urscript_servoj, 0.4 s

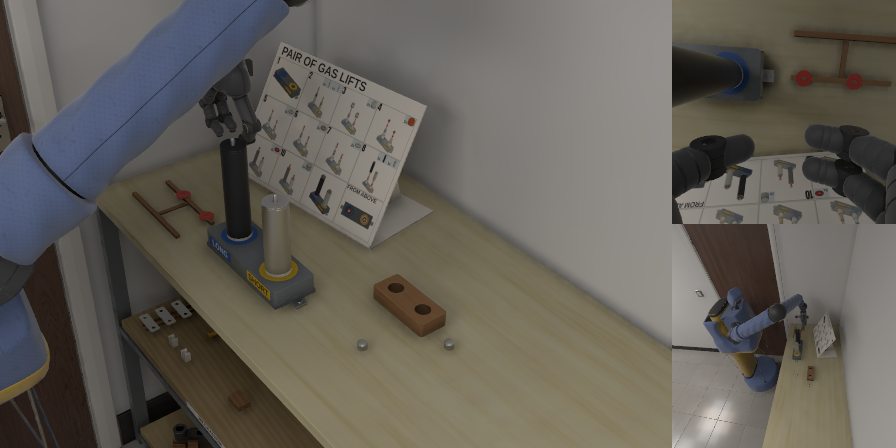R joints 126 12 -115 107 -64 29 96, 678 76 194, -1 1 -100, 4 100 1, 41, tips 0 -37 162, 15 26 160, -15 27 160. Torso joints 551. Base. Camera -178 -1323 1114, 51 64 -57, 78 -62 0
servoj([2.1925, 0.2081, -2.0016, 1.8605, -1.1119, 0.5046, 1.6827])
rq_move(186)
set_thumb([0.000, -0.037, 0.162])
set_index([0.015, 0.026, 0.160])
set_middle([-0.015, 0.027, 0.160])
set_torso([0.551])
set_base([0.000, 0.000, 0.0000])

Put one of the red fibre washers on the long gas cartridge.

servoj([2.0823, 0.1530, -2.0121, 1.9179, -1.0604, 0.3630, 1.7908])
rq_move(200)
set_thumb([0.000, -0.032, 0.160])
set_index([0.015, 0.024, 0.160])
set_middle([-0.015, 0.024, 0.160])
set_base([0.000, 0.000, -0.0001])
